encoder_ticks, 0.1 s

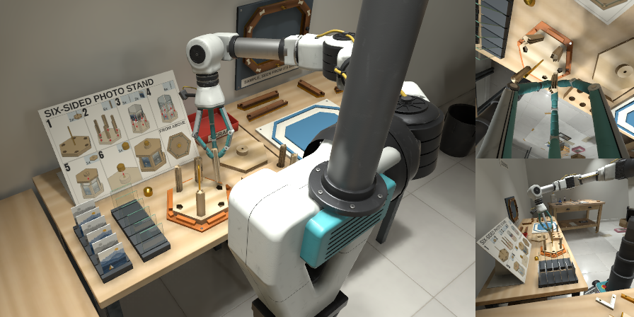R joints 79 42 -90 67 -84 92 -63, 552 -238 153, -26 8 -96, -5 -100 -7, 12, tips 0 -12 199, 11 6 199, -11 6 199. Torso joints 457. Camera -220 324 937, 59 -49 -64, -62 -78 3
2951,2531,1021,2816,1092,3091,1330,12,0,-12,199,11,6,199,-11,6,199,457

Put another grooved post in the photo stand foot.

2946,2531,1022,2806,1096,3089,1321,0,0,-3,196,5,0,196,-5,0,196,457
